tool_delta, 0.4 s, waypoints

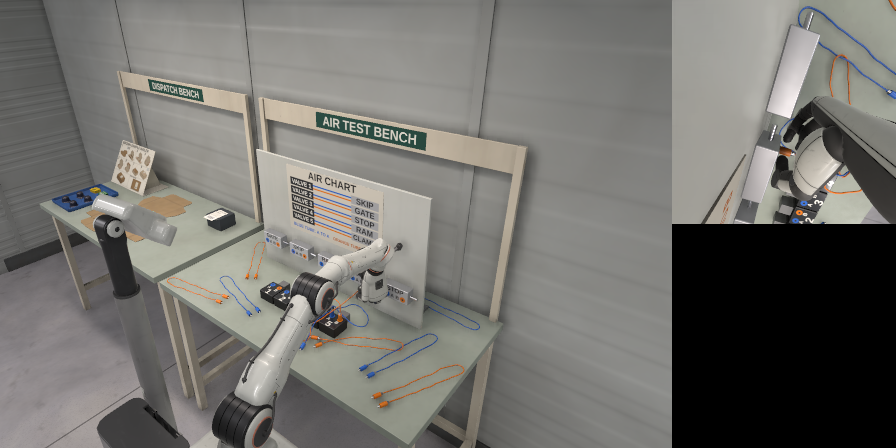R 90 1075 1525, -40 50 77, 32 86 -40, 14, tips 23 41 155, 25 92 157, 9 61 96, -14 60 84, -31 58 76. Base. Camera 2063, -1 46 89, 100 2 0

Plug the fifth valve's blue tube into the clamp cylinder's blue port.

R500497461500500500499t501500500i499500500m499501508r500497508l501499506 B500499500
